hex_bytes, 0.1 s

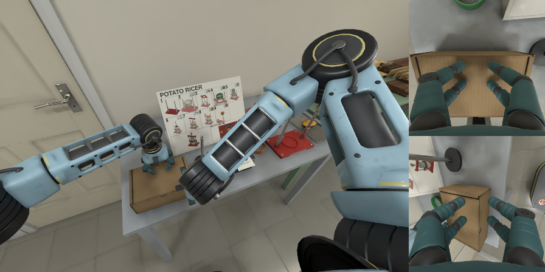R -39 474 266, -15 87 46, 29 48 -82, 35, tips 19 -26 131, 19 26 131, -19 26 131, -19 -26 131. L -170 508 361, -5 99 16, 95 0 32, 36, tips 19 26 131, 19 -26 131, -19 -26 131, -19 26 131. Base. Head -22 44. Camera 607, 0 70 72, 100 0 0

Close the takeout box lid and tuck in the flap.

8E17B87C27807EF803AE780080080080080080080080080080080080080A7E67D9800800800AD7800800800800800800800800800800800800800800800800800
